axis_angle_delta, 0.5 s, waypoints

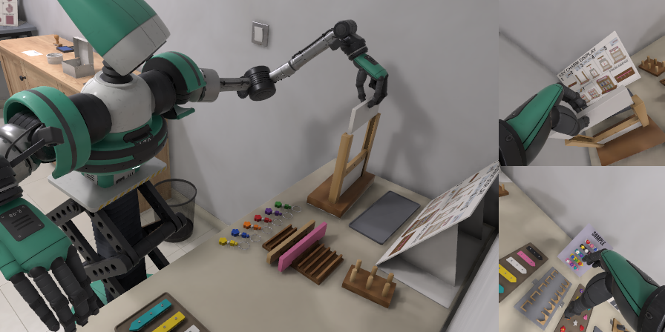R 415 -435 316, 0 0 -100, 100 0 0, 96, tips 15 -12 123, 21 106 124, 4 106 125, -13 107 122, -28 104 102. L 558 484 341, 8 -2 -100, -99 9 -8, 6, tips 15 -35 124, 23 -56 125, 6 -56 125, -10 -43 56, -22 -42 51. Base. Camera 793 -609 738, -42 74 -52, 85 53 6

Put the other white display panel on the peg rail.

right position: 0.0 0.1 0.0
left position: 0.0 0.0 -1.4; rotation: -0.88 -0.45 -0.13 0.1; gripper: 0.0; thumb: 0.2 -2.2 -0.9; index: -0.2 1.0 -0.4; middle: 0.0 1.1 -0.5; ring: 0.0 0.0 0.0; little: 0.1 0.1 0.0
base: 0.0 0.0 0.0
